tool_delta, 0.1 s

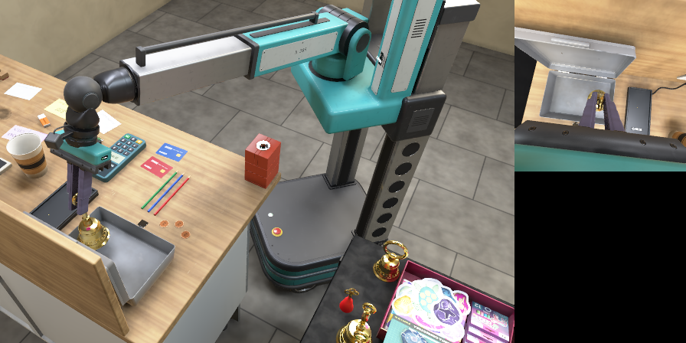R -381 815 651, -18 93 -33, -87 0 49, 15. Camera 1144, 2 73 69, 100 -3 0

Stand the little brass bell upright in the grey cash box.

R492500520500500500485
